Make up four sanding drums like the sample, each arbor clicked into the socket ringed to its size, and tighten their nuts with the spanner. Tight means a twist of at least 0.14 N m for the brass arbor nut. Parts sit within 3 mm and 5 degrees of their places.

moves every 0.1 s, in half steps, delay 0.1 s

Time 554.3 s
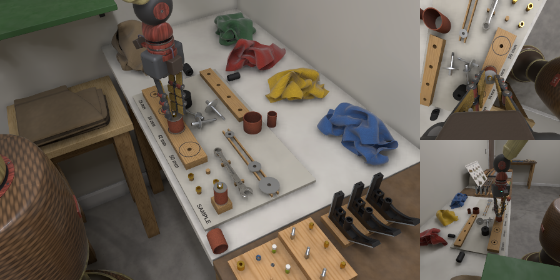C544 R464649439500600500436500423024e405501402

R514474504510464498500
R520478506512454500500
R522482508514448500500
R522492508514446500500
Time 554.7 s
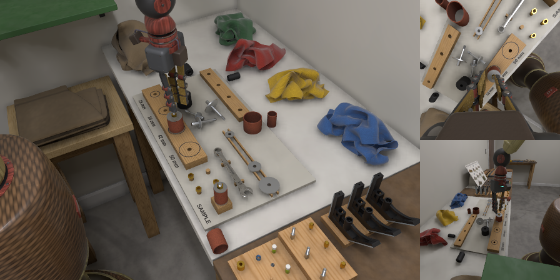C544 R468645441499600509464508407024e405500399

R520500508514446498500
R522504508514446498500
R522506508516446498500
R520506508516446500500
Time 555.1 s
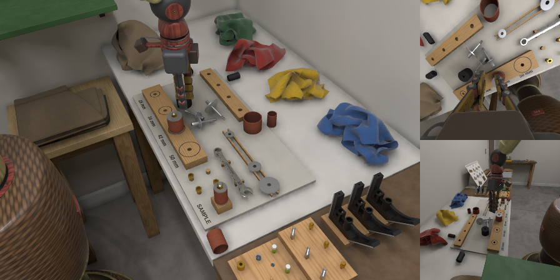C544 R473646444494598518502518402024e410503398

R520506506514446498500
R522506508514446498500
R520506508516446498500
R520506508516446498500
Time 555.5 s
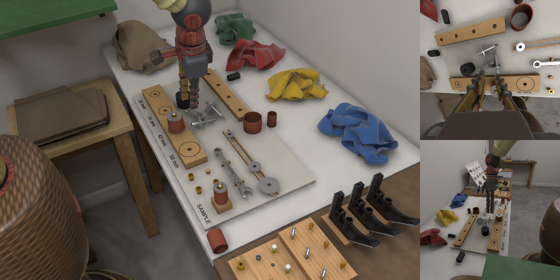C544 R477648446487596524535527411024e416506399

R520506508514448498500
R520506508514448498500
R520506508514446498500
R520506506514446498500
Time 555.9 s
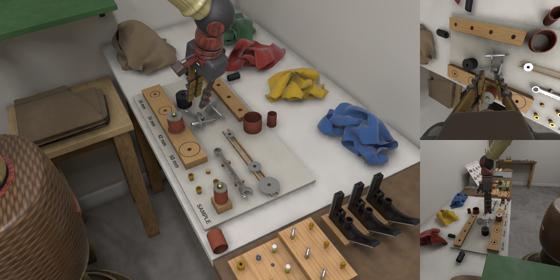C544 R482650448476593528570536438024e426514400

R522506506516446500500
R522506508516446500500
R520508508514448498500
R520506508514448498500
